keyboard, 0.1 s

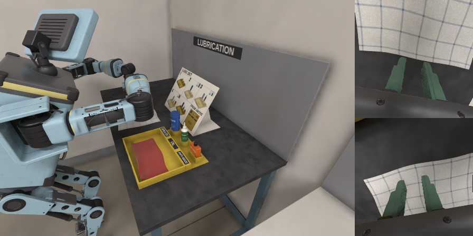R -237 544 910, 0 100 0, -94 0 -35, 26. L -321 549 1131, -1 100 0, -94 -1 -35, 26. Base. Camera 629, -1 53 84, 100 1 0

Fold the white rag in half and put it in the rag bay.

B 2 3 0.5
